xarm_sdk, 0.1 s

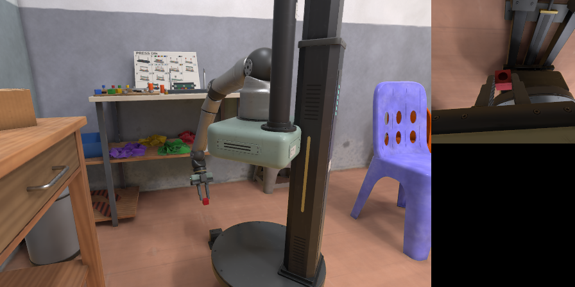R 387 -148 296, -38 28 -88, -59 -81 0, 26. Base. Camera -257 748 876, 52 -81 -26, -84 -54 -1
arm.set_servo_cartesian([387.0, -147.8, 296.3, -179.8, 28.2, -36.0])
arm.set_gripper_position(204)
base.move(0.0, 0.0, 0.0)

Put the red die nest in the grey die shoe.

arm.set_servo_cartesian([387.0, -147.9, 311.1, -179.8, 28.2, -36.0])
arm.set_gripper_position(0)
base.move(0.1, -0.1, 0.0)
